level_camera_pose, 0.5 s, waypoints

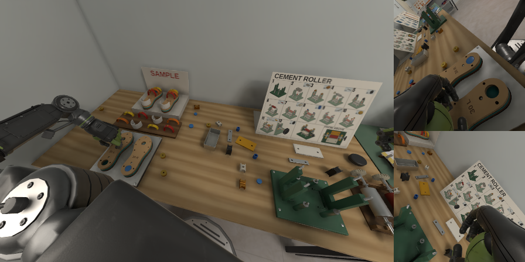R 473 282 163, 1 100 -1, -21 1 98, 10, tips 17 29 106, 17 65 108, 7 44 74, -10 40 66, -21 39 60. L -367 487 329, -2 100 0, -97 -2 22, 18, tips 17 -23 106, 17 -68 107, 7 -44 74, -10 -40 66, -21 -39 59. Base. Head 29 49. Camera 535, 0 75 66, 100 0 0
R618570291501600499479501598010t500500500i500500500m500500500r500500500l500500500 L408622332498600500403498522018t500500500i500500500m500500500r500500500l500500500 B500500500 E500500

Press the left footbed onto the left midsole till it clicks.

R618570291501600499479501598011 L409623333500600500403500523013t500496501i499500501l500500501
